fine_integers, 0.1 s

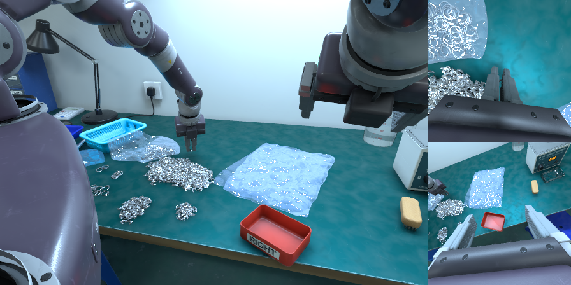R 459 -117 346, 58 49 -65, 61 -79 -5, 94. L 498 465 39, 10 29 -95, 95 -32 0, 10. Camera 152 -305 464, 45 78 -44, 86 -51 -2
45903,-11667,34649,-24687,-8049,-11167,9400,49806,46510,3874,-23873,-17081,-3842,1000

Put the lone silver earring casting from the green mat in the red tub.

45888,-11696,34647,-24688,-8045,-11167,9400,49772,46037,5907,-23852,-17099,-3758,609
